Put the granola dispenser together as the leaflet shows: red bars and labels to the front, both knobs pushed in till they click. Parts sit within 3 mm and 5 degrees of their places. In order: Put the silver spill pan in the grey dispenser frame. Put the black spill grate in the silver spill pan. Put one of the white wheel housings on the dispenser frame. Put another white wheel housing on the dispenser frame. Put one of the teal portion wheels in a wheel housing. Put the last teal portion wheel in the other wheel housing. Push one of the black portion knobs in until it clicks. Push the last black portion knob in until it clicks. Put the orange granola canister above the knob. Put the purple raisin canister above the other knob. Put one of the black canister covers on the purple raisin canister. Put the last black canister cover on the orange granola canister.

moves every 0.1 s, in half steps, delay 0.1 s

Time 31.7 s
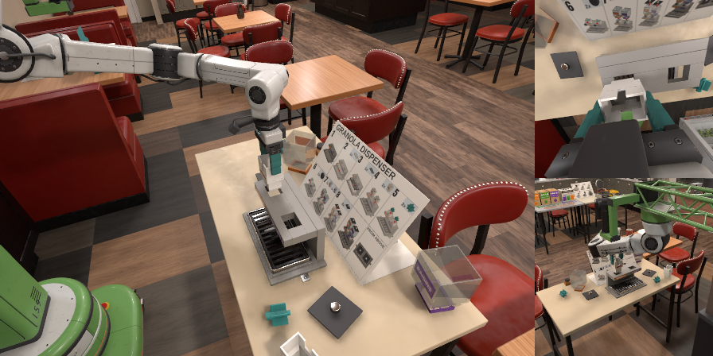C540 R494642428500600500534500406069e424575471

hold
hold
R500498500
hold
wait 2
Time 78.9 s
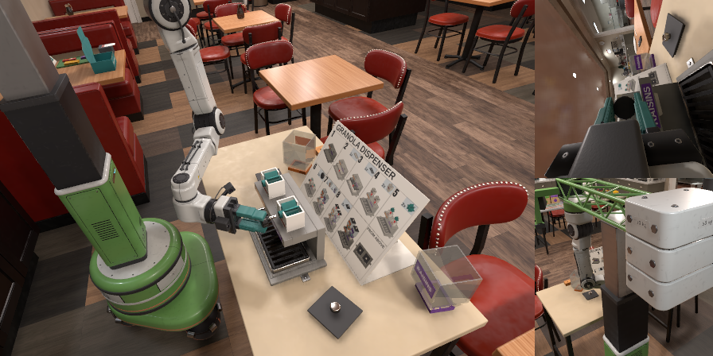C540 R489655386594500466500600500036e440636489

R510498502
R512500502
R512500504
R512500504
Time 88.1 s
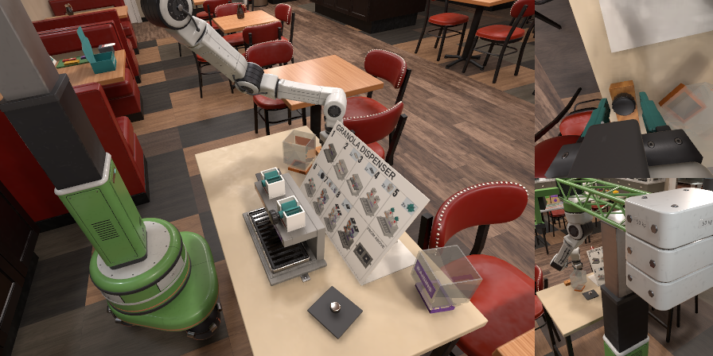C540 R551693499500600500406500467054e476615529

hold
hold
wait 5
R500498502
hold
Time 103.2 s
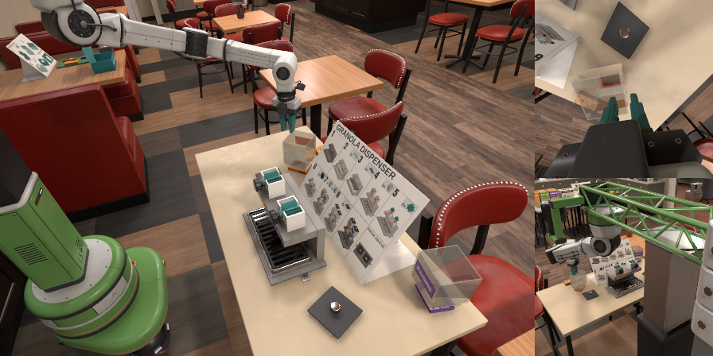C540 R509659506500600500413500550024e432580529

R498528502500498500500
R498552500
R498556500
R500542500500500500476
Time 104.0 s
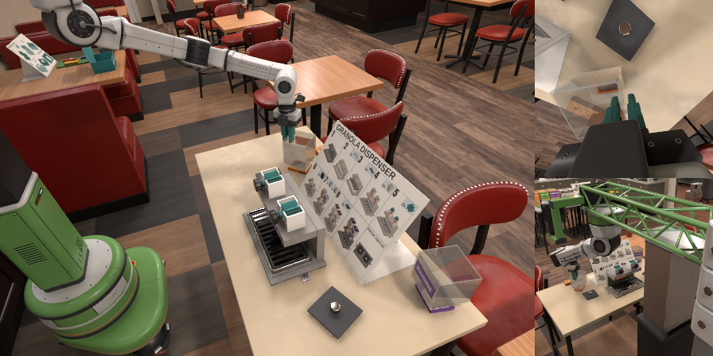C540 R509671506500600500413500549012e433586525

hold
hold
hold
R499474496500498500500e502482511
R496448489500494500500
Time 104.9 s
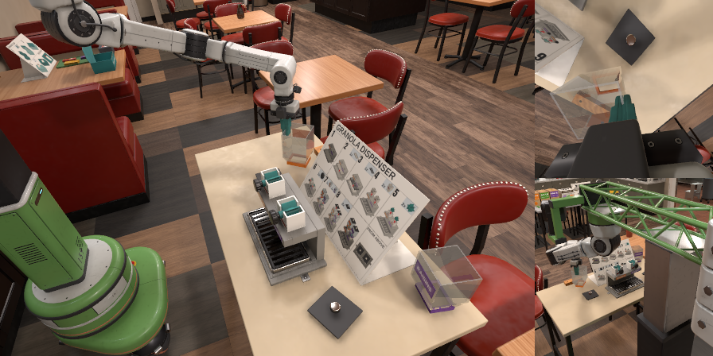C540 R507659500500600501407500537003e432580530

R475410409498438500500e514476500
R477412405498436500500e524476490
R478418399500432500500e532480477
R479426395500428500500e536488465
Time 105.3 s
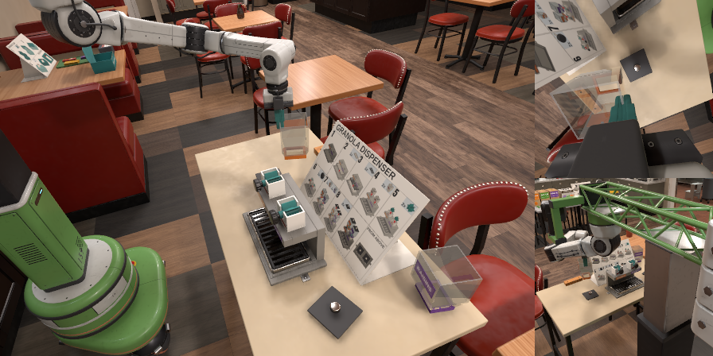C540 R502641483501600500400501494003e434576530

R484432392498426500500e542490456
R490434393498424500500
R493434395498424500500
R495434398498424500500
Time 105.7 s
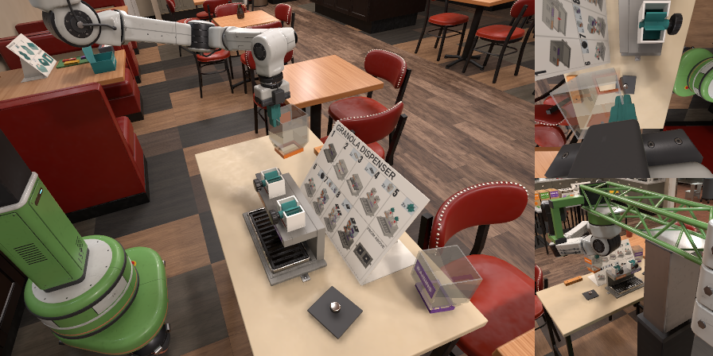C540 R498626461500600501417500444003e442573522

R496438402500426500500e546468441
R499446407500426500500e546454441
R503464409500424498500e539470438
R502482413500424498500e532492430
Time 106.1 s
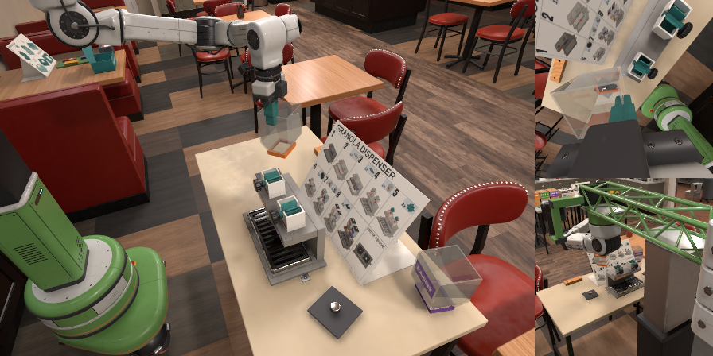C540 R497614441500600500457500410003e452567508

R503496419500428500500e523506433
R504500430500432500500e518506438
R504506442500442498500e513508449
R502510454500454498500e509508461
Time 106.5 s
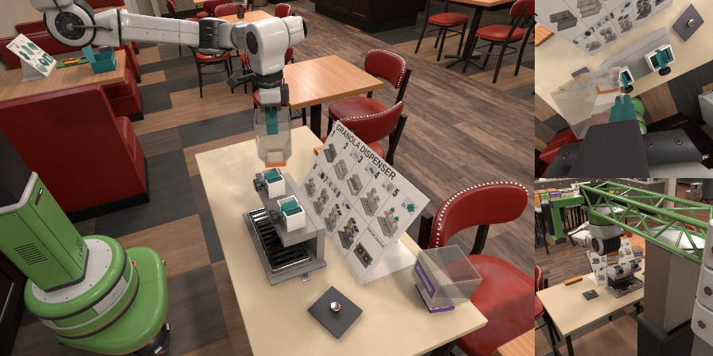C540 R498612424499600500508500400003e458567494

R501522470500468500500e502514474
R501528484500480500500e498516486
R499522494e497512495
hold
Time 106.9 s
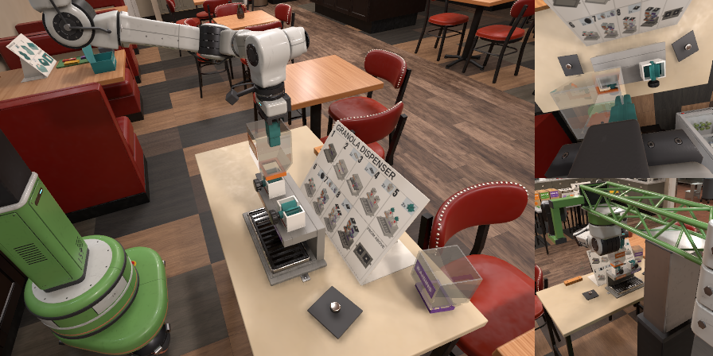C540 R498616417500600500533500406003e458570488

hold
hold
R500498500
R500502502
R500506502502500500500
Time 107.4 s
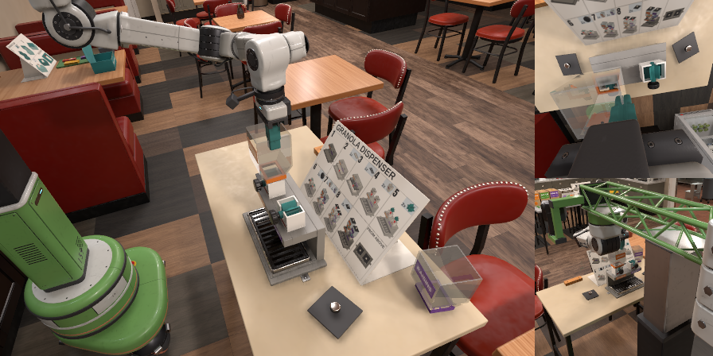C540 R498618416500600500534500406003e458571488

R500510502
R500510500
R498510500
R498510500
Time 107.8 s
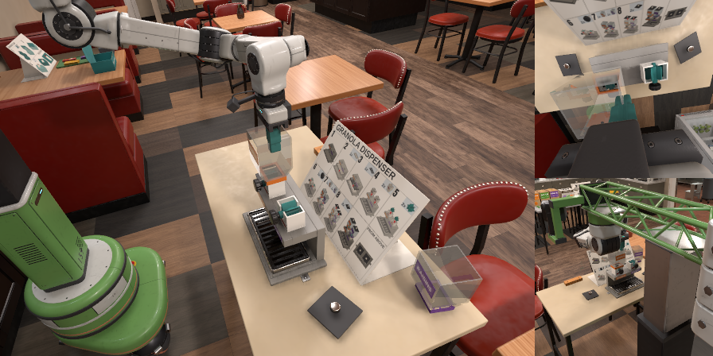C540 R498620417500600501534501406003e458571488

R500510500
R500508500
hold
hold
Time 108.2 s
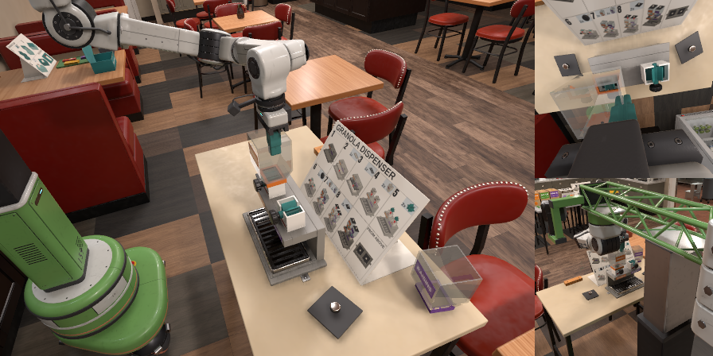C540 R498622417500600501534501406003e458573488

R500500500500500500521
hold
hold
hold
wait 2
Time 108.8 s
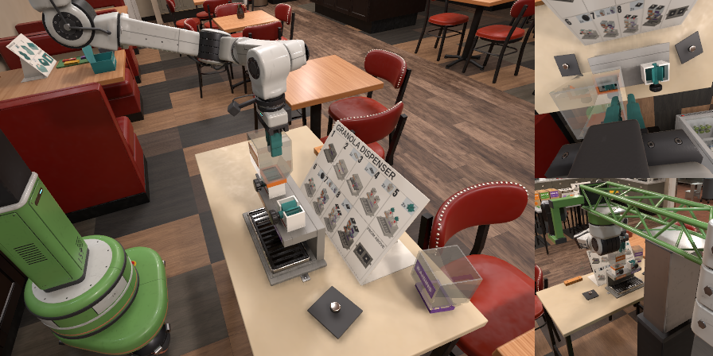C540 R498622417500600501534501406020e458573488

R498496500
R498480500
R500460500
R500448500
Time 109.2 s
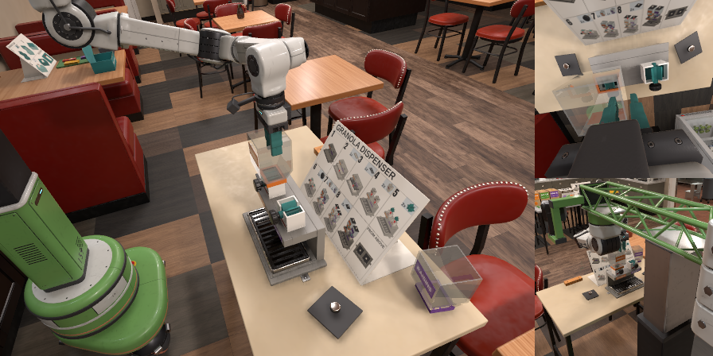C540 R498619417500600501534500406024e458572488

R500452500
R500470500
R500488500
hold
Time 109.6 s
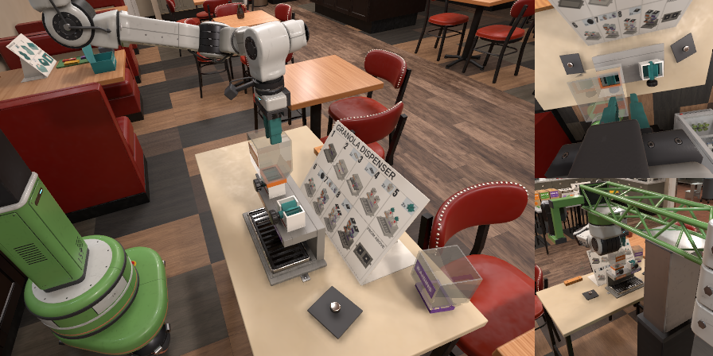C540 R498612417500600501534500406024e459568488

hold
hold
B501499500
B504495500
B509489500
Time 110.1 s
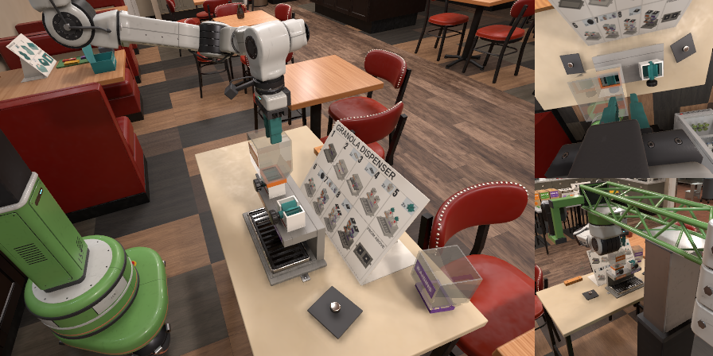C540 R499611416500600501534501406024e459568487

B513483500
B517478500
B521473500
B525468500
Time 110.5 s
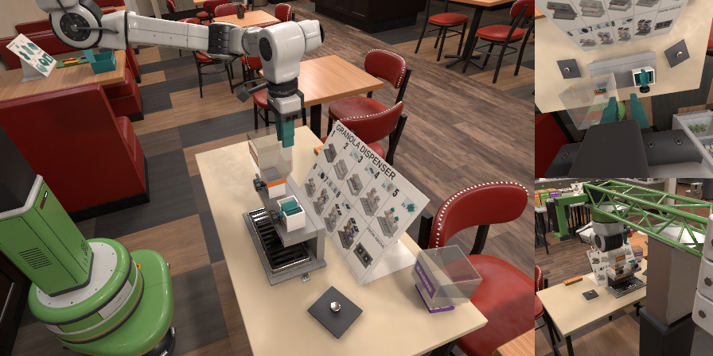C540 R507611411500600501534500406024e467568483

B529463499
B532460499
B534457500
B535455500
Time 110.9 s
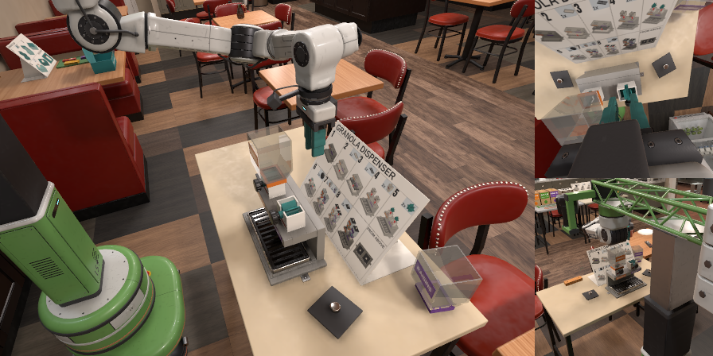C540 R525612399500600501534501406024e483568471

B536454500
B536453499
B536453499
B536454500
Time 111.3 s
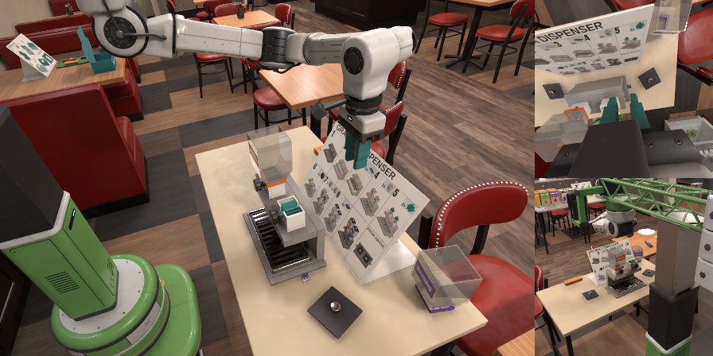C540 R546612384500600501534501406024e504568457

B535456500
B532459500
B529463500
B527466499
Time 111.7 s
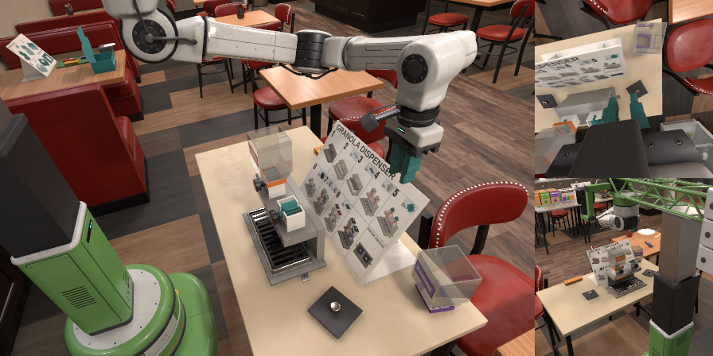C540 R566612371500600501534501406024e525568444

B524470499
B519475500
B515481500
B511487500
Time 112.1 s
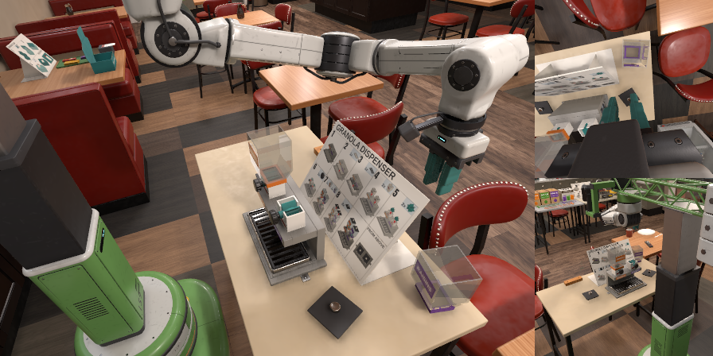C540 R579612362500600501534501406024e539568434

B506493500
hold
hold
hold
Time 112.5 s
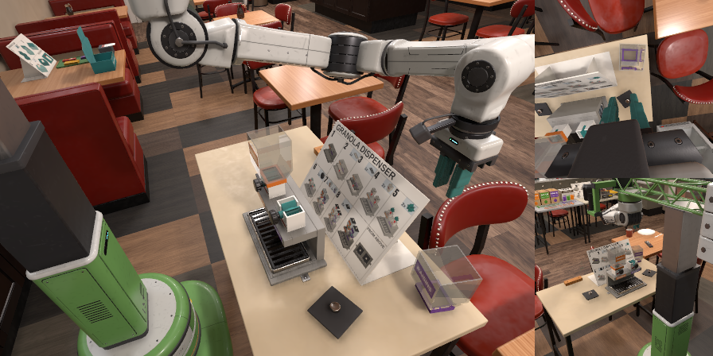C540 R581611361500600501534501406024e543568432

R510520489501504494500
R517544481502508486500
R527568472504510478500
R532580467504512474500
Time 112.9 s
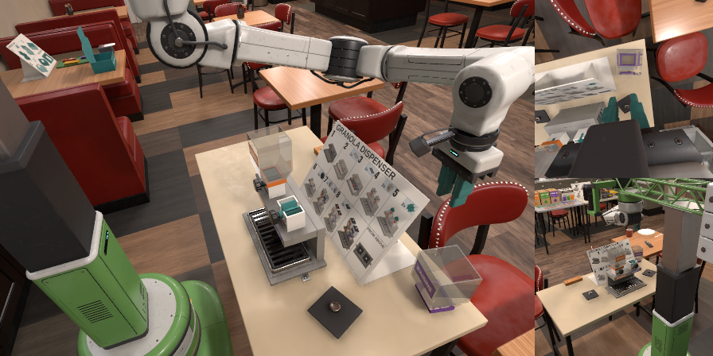C540 R584618358506600502530500405024e543569430

R535592463505514472500e494530473
R535598463505514472500e493532468
R534600465505512472500e491532466
R530596465506512475500
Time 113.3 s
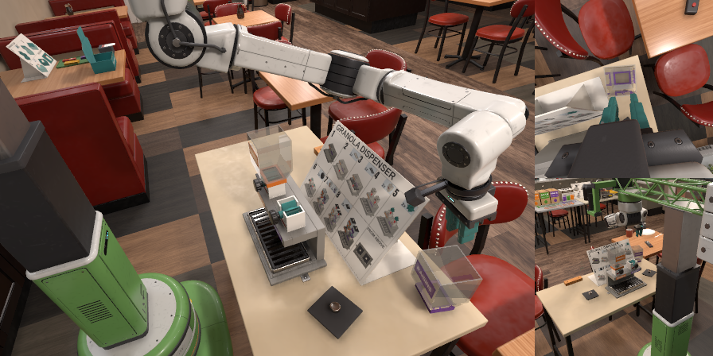C540 R591637351525597504521498402024e541576424

R525582470506510479500
R522568477505508483500
R517554485502506486500
R510542488502504488500
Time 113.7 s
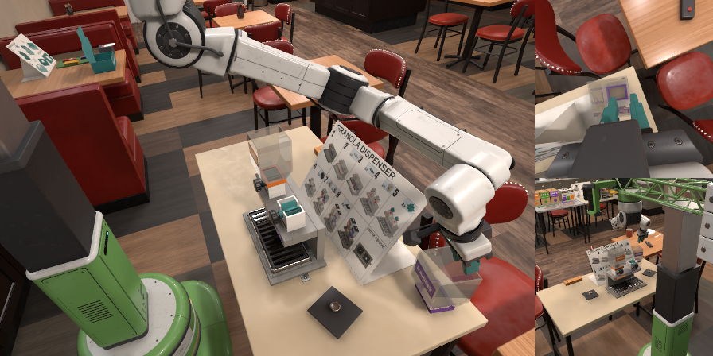C540 R596653345538592506514500401024e539582416

R507522493
hold
R500500500
hold
hold
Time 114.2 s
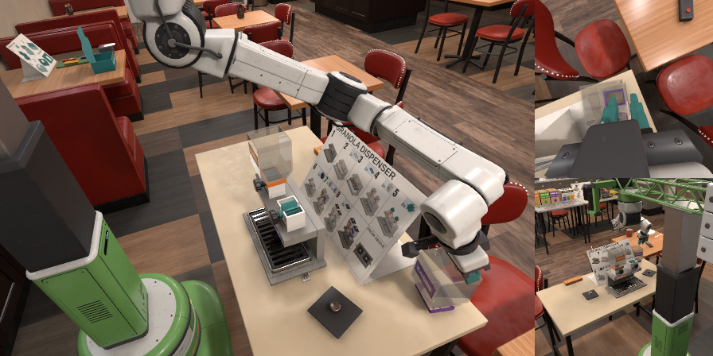C540 R598658344542591505513500401024e538584413

R500526500500502500500
R500552498e492516487
R498558498500502500500
R500540500500502500476
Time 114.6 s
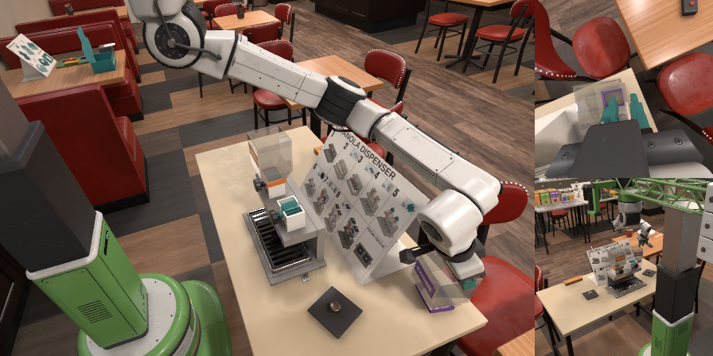C540 R598665344542591505512500401024e537586412

R500524500
R500512500500500500500
hold
hold
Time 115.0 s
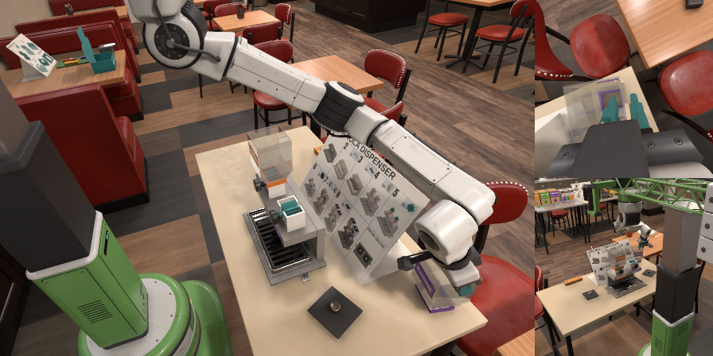C540 R598669344542591505512500401024e536589410

hold
hold
hold
hold
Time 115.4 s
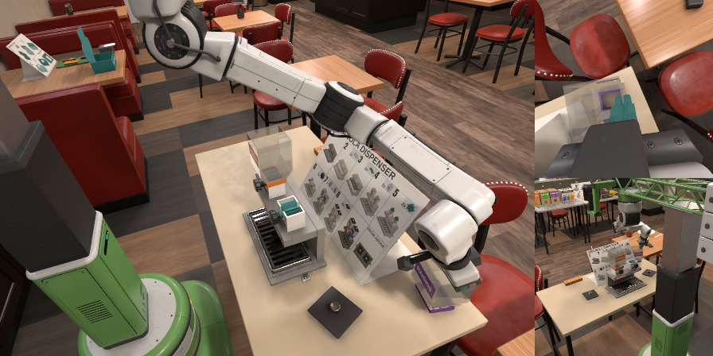C540 R598669344542591505512500401003e536589410

hold
R498474500
R498448502
R493422503
R487410504500498500500e519462530
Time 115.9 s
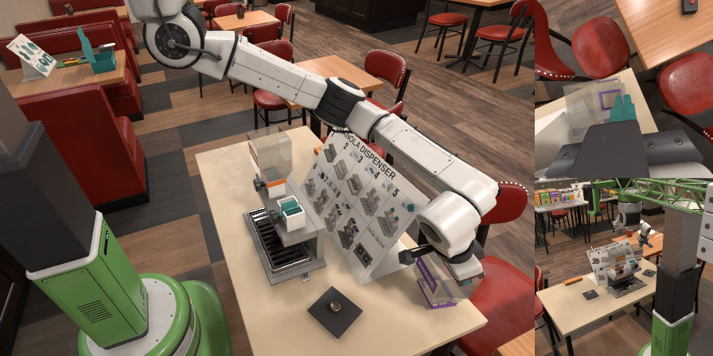C540 R597663344542591505512500401003e537587412

R483398507e521454532
R480392509e519452532
R480388509502498500500e515454529
R478388511e516450525
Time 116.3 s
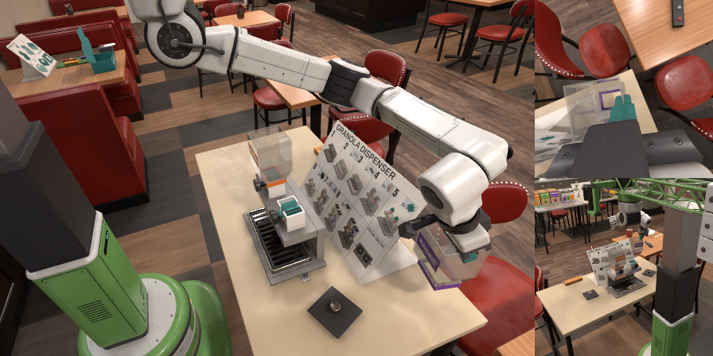C540 R594642345542590505512499401003e540579419

R478390511500498500500e516446523
R478390511500498500500
R474390510
R469390513500498500500
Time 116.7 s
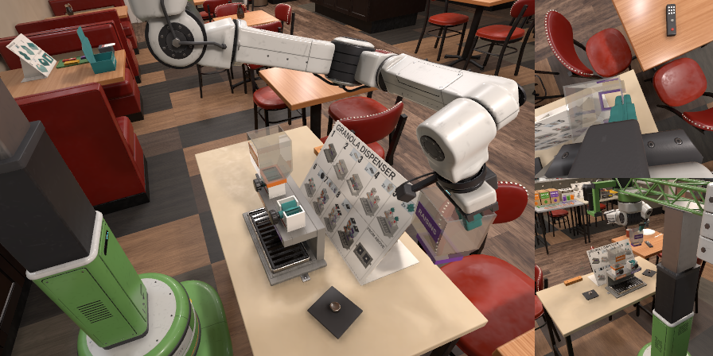C540 R589619347542591505514500401003e544569424

R461396518500496500500e509448520
R447408524502494500500e507448521
R428442533502494500500e503444531
R410478540500494500500e499438544
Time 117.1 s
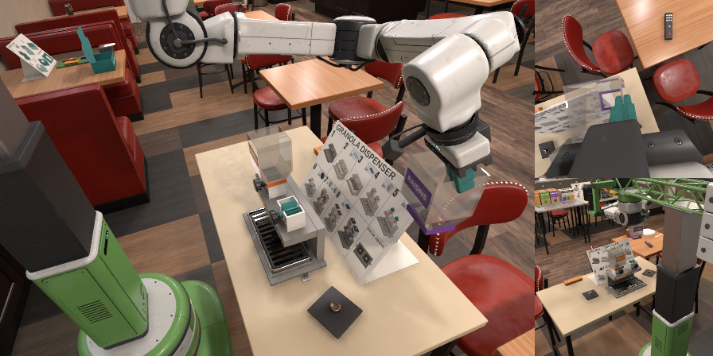C540 R580599352542590507517500401003e545559428

R399506546500492500500e496436546
R397516546502492502500e496444538
R397520546502492502500e495454528
R397520548502490502500e495452517
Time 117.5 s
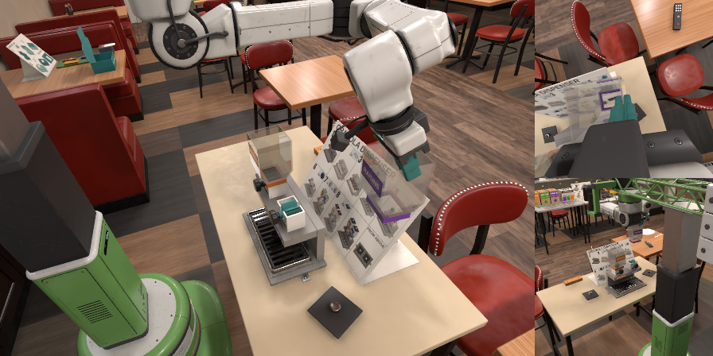C540 R560600361542590509522499402003e545547437

R395522547502490502500e496464510
R397520546502492502500e498462502
R397520546502492500500e501472492
R397518546502492500500e505466485
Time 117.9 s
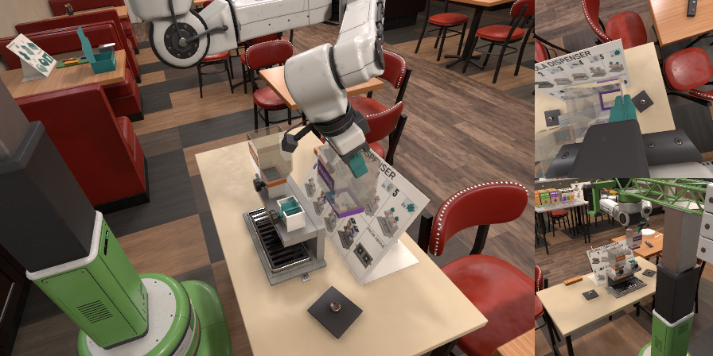C540 R539605371541590511527499404003e544539440

R399520546502492502500e506484477
R405520545502492502500e508490467
R419522537500492500500e510488453
R435522528500494500500e510502453
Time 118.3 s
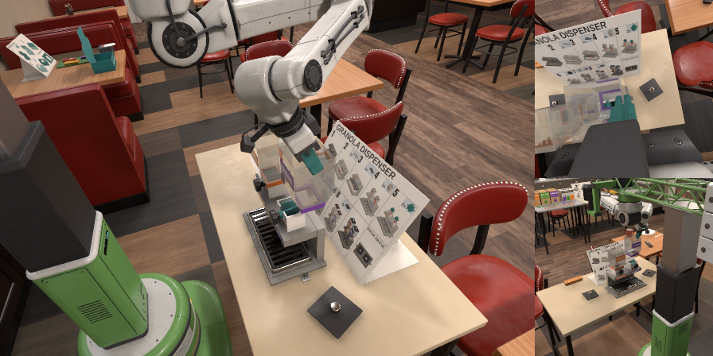C540 R519609380540591513533499405003e545535436

R456528519e508524467
R474532512502498502500e506532479
R487520504e504518488
Re501504492
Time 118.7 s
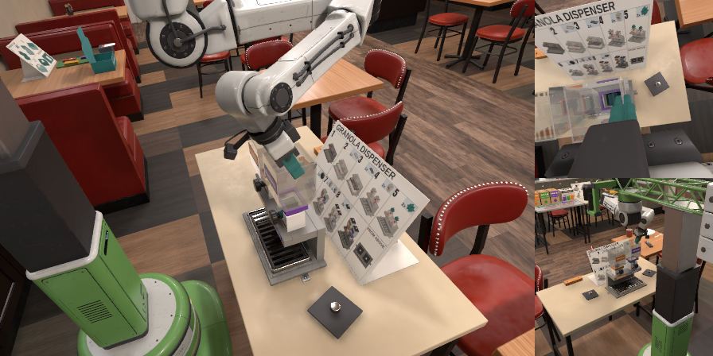C540 R511615384540591514535499406003e546538429

R500500500
hold
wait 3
R500502502502500500500
R500506502
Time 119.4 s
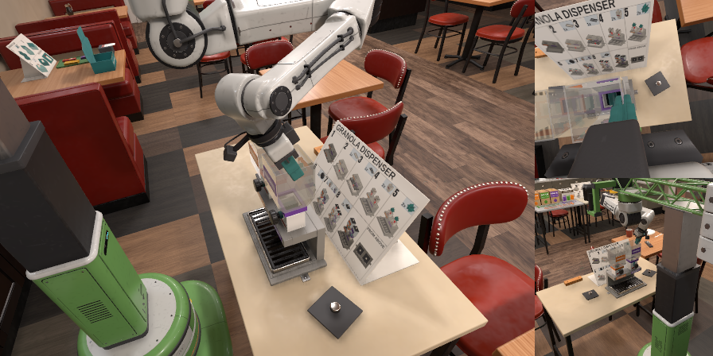C540 R511615384540591514535500406003e546539428

R500508502502500500500
R500510500
R500510500
R498510500
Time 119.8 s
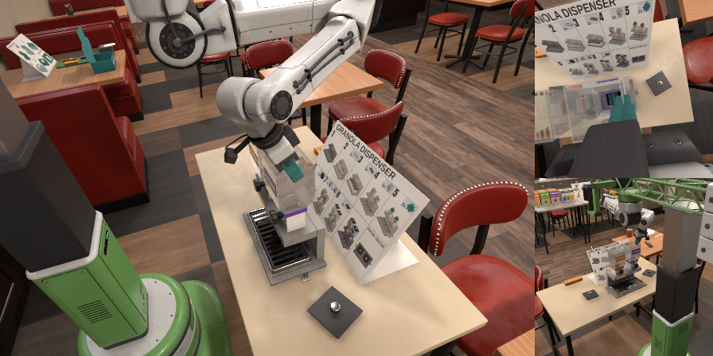C540 R511617384540591515535501406003e547540428

R498510500
R498510500
hold
R500500500
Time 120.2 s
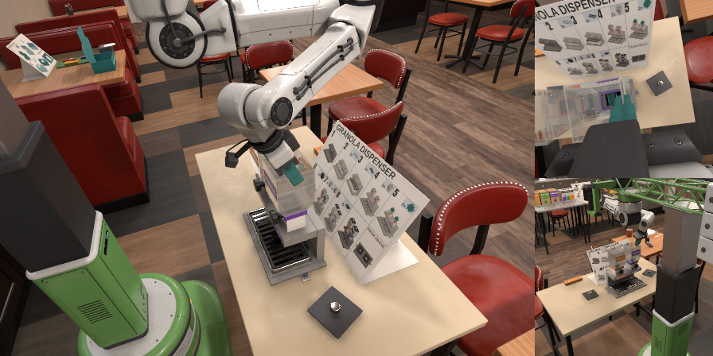C540 R511620384539591515535501406003e547542428

hold
hold
R500502500500500500521
hold
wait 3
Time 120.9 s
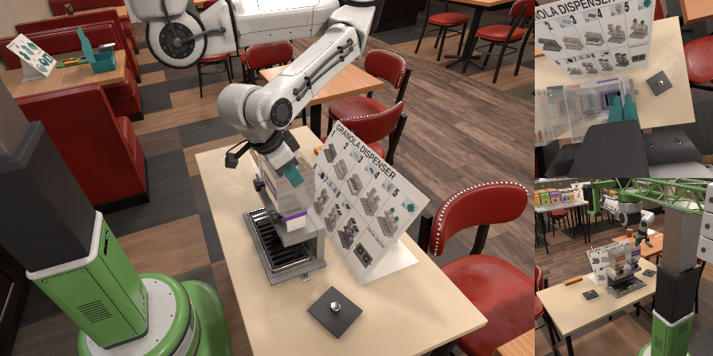C540 R511620384539591515535501406011e547543428

hold
R500486500
R500462500e498468502
R506448491501502506500e495454517
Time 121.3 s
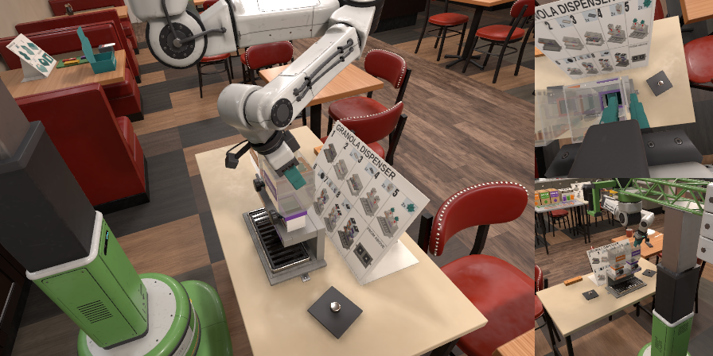C540 R511619384539591515535501406024e547542428

R512452476501506516500e492454535
R520470463500512526500e488472547
R526494454499514532500e491496543
R526528452498514534519e495532528
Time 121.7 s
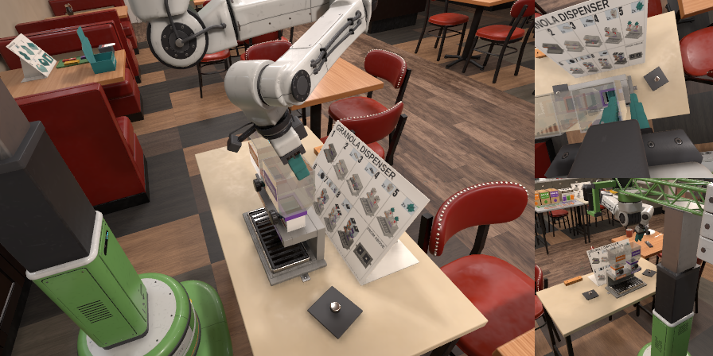C540 R513610379530594514530505405024e545534434

R524564451497514532500e500560510
R521590457495514530500
R519602461496512526500
R518606463496510526500e497582493
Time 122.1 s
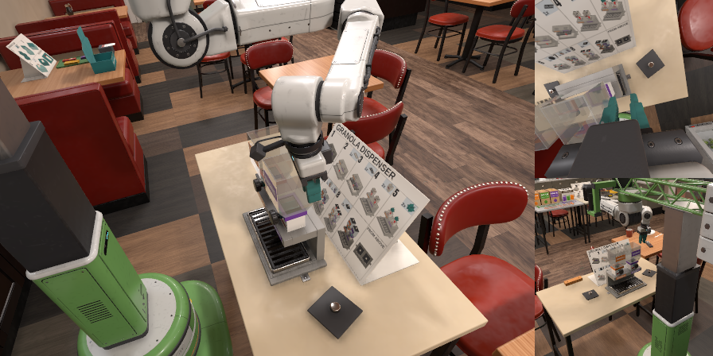C540 R518621370509599511519509402024e545544437

R516606462496510526500e496574487
R518604464494510523500
R518604464494510523500
R518604463494510523500
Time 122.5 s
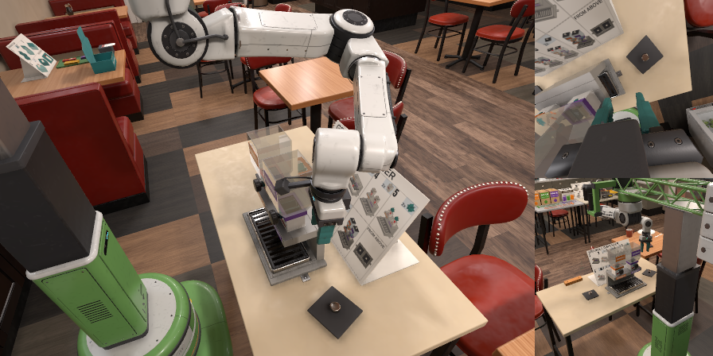C540 R522643362491599508510509401043e544561434

R516606462492510525500e481580468
R516604464492510525500
R518600464492508523500
R515592468492508521500
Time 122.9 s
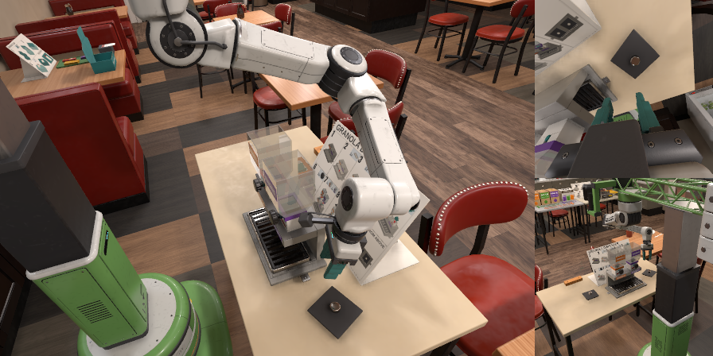C540 R526665354474596505502506400043e540578428

R513578472493506517500
R510562477496504513500e481542458
R507548481496504512500e484530463
R506530489
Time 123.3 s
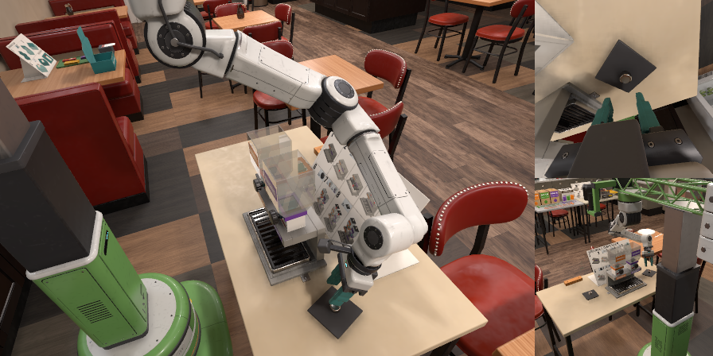C540 R529682349461592503497502400043e534591418

R503512494498500502500
R500502498
hold
R500500500500500500500
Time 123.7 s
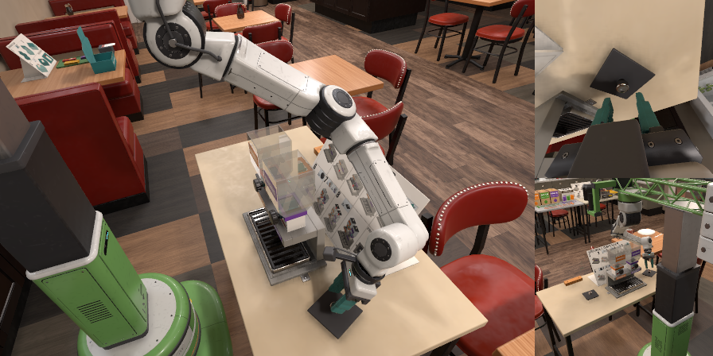C540 R530686347458591502496500400043e533594415

hold
hold
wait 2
R500498498
hold
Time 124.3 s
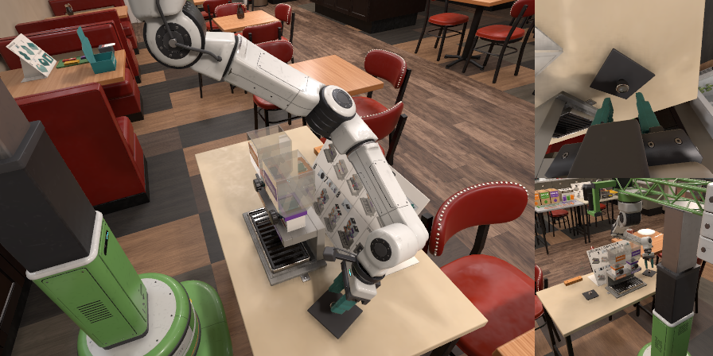C540 R530686347458591502496500400043e533594415

hold
hold
R500522502
R498544502
R498550502
